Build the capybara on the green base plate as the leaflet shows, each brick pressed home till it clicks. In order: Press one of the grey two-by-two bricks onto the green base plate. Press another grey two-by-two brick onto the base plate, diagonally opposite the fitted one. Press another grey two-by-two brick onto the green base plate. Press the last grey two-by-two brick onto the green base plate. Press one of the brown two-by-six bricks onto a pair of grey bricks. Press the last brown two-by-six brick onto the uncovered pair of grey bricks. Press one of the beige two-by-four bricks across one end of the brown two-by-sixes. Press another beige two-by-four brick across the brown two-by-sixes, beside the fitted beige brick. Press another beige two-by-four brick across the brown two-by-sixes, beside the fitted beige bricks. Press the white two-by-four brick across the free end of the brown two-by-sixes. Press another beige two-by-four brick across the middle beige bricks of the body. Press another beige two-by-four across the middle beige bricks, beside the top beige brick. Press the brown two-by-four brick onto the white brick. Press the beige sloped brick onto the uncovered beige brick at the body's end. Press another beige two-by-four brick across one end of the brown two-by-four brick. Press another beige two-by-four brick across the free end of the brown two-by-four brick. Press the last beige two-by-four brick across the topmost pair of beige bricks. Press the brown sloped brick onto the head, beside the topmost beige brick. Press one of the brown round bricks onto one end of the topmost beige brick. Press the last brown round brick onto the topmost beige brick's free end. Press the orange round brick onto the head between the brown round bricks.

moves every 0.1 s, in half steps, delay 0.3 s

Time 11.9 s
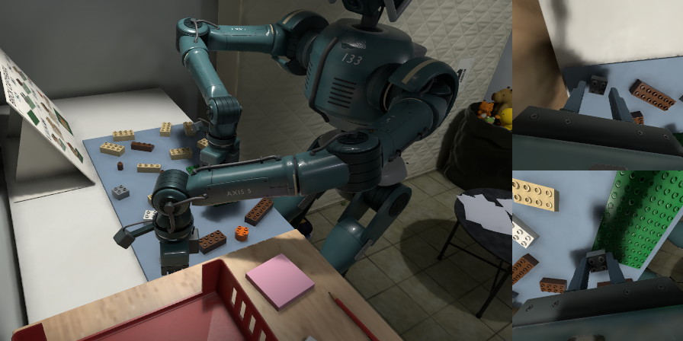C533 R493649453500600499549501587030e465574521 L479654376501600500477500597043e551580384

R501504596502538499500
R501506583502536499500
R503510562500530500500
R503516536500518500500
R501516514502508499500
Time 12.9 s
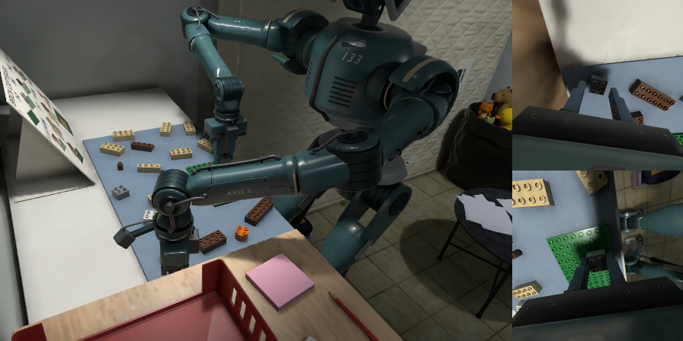C533 R494651488501600500586500551030e464574554 L479654376501600500477500597043e551579384

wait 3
R498512504 L502504503
R498524507 L505510503498502501500
R499526506 L504520502
R500518503 L500528500500500500500
R500516500 L500528500
R500514500501502502500 L500520500
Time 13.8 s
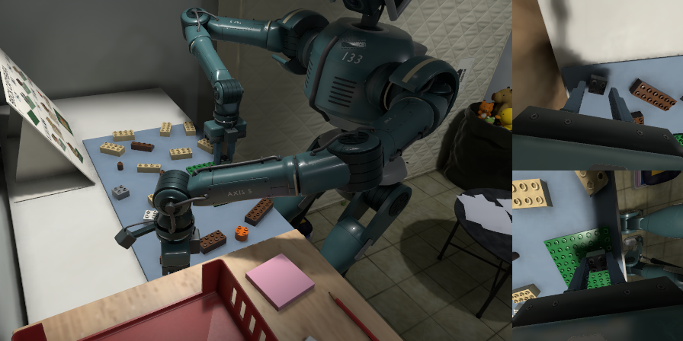C533 R494654489501600500586500552030e464576554 L480655377500600500478500598043e551579383

R500514500 L500510500
R500518500500500500500
R500522500
R500520500
R500512500
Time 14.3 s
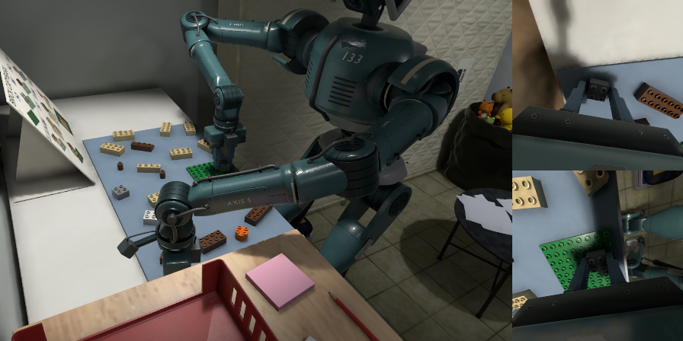C533 R494657489500600500586500551030e464578553 L480661377500600500478500598043e551583384

R500502500e499494498
R500500500
hold
hold
R500500500
